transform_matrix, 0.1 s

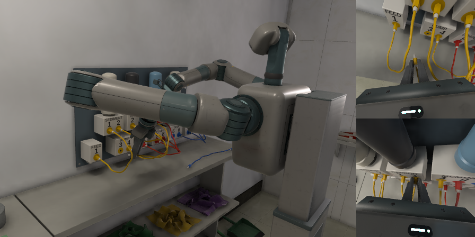R 645 79 221, 50 27 -82, 1 -95 -31, 14. L 527 226 133, 42 -4 -91, 32 -93 19, 13. Camera -341 969 590, 63 -74 -25, -75 -66 6
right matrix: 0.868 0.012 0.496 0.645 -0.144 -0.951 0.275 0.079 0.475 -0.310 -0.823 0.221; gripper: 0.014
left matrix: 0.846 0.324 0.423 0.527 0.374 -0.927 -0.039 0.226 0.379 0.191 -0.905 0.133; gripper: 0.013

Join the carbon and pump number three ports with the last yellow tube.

right matrix: 0.874 0.013 0.485 0.640 -0.139 -0.951 0.276 0.079 0.465 -0.309 -0.830 0.220; gripper: 0.000
left matrix: 0.861 0.147 0.486 0.557 0.259 -0.950 -0.173 0.217 0.437 0.275 -0.857 0.127; gripper: 0.000
